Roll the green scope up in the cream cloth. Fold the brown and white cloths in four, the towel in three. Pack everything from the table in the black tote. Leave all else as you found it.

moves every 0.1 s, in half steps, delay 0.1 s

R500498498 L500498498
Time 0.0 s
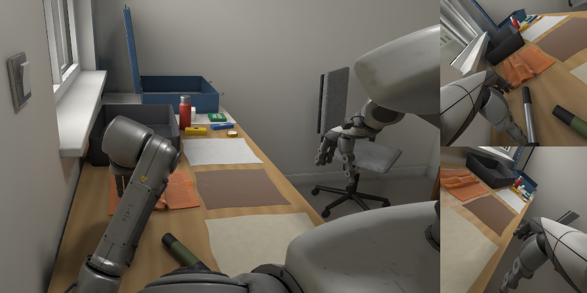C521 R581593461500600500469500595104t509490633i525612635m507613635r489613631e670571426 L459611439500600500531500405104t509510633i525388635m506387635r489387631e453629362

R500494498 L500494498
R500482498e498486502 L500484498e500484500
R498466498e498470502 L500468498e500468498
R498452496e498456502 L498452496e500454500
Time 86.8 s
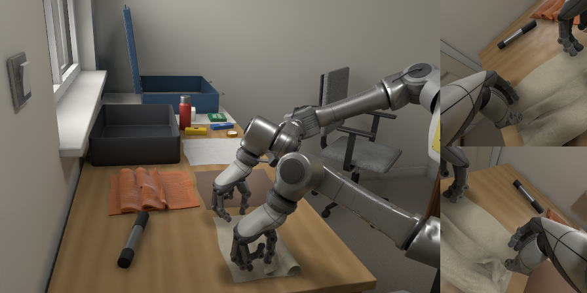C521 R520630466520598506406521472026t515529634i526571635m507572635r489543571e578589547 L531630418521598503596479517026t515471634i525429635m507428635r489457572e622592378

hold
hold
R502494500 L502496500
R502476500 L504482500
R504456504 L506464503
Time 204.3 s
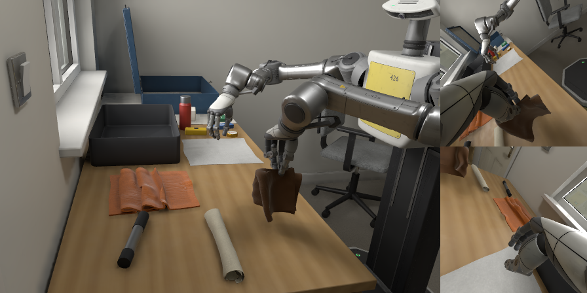C521 R509610571500600500434500425029t515528634i525574635m507573635r489543571e565568669 L548598469500600500526500403000t517456633i526440635m507440634r489453560e630549406

L521504452t502478490
L517502453t502478490
L514502459500502498500t502478490
L513502469t502478490
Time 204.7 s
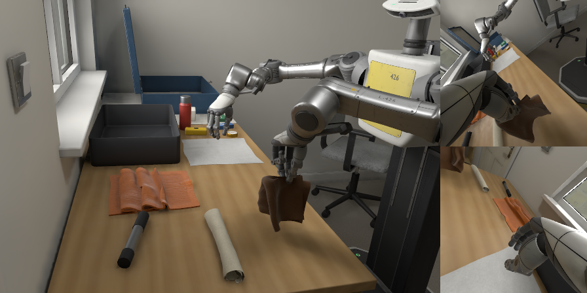C521 R509610571500600500434500425029t515528634i525573635m507573635r489543571e565567669 L552598459500600500525500403000t517456633i526440635m507440634r489453560e636548403

L510502477t502478490
L508500485t502478490
L505498492t502478490
Lt502478490
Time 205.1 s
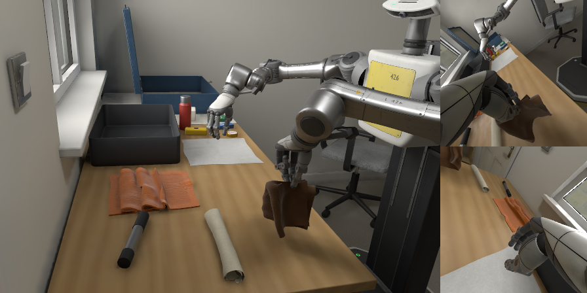C521 R509610571500600500434500425029t515528634i525573635m507573635r489543571e565567669 L554599454501600500525500403000t517456633i526440635m507440634r489453560e639548402

Lt502478490
Lt502478490
Lt502478490
Lt502478490
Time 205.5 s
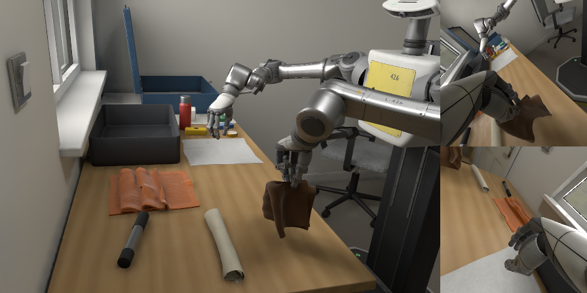C521 R509610571500600500434500425029t515528634i525573635m507573635r489543571e565567669 L554599454501600500525500403000t517456633i526440635m507440634r489453560e639548402

L502498504t502478490
Lt502478490
Lt502478490
Lt502478490
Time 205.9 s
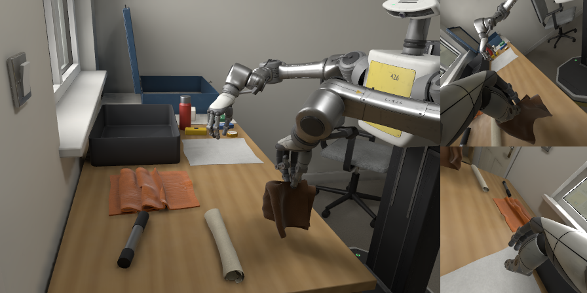C521 R509610571500600500434500425029t515528634i525574635m507573635r489543571e565567669 L554599455501600500525500403000t517456633i526440635m507440634r489453560e639548402

Lt502478490
Lt502478490
Lt502478490
L502504500498500500500t502478490
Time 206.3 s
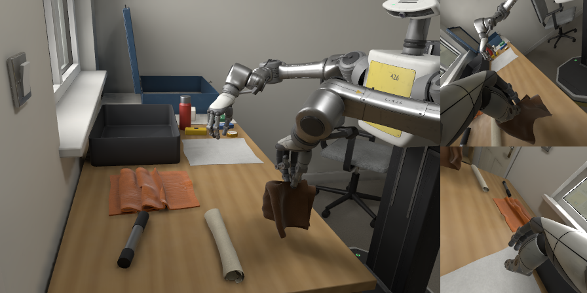C521 R509610571500600500434500425029t515528634i525574635m507573635r489543571e565567669 L554599455501600500525500403000t517456633i526440635m507440634r489453560e639548402

L502510502t502478490
L502516504496500500500t502478490
L504520504494498501500t502478490
L504524504492498501500t502478490
